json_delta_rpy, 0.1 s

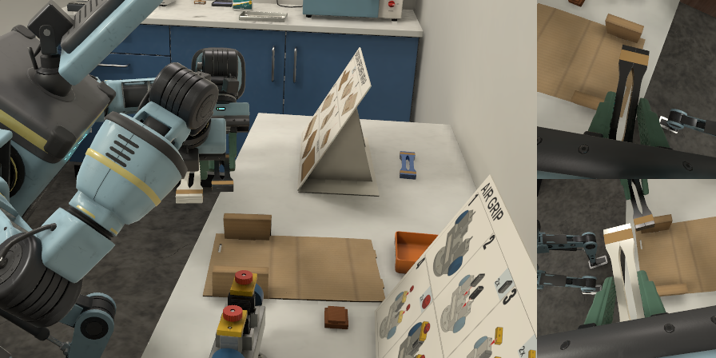R 454 -249 230, -6 63 -78, 100 10 1, 29. L 484 -34 158, 7 -61 -79, -99 -11 -1, 29. Base. Camera 598 -1251 640, -2 92 -39, 100 3 2

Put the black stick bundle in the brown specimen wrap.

{"right": {"grip": 0.00}, "left": {"grip": 0.00}, "base": {"forward": -14.1, "left": -7.8, "turn_left": -1.8}}
